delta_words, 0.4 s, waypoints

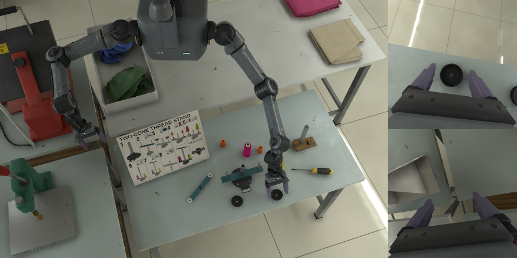R -575 1725 936, 27 94 -19, -95 23 -21, 94. L 333 1866 708, 16 85 -51, -96 0 -29, 78. Base. Camera 1899, -4 86 50, 100 4 0

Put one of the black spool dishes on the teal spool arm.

R right 0 L right 1 down 15 near 2 tipaway 0
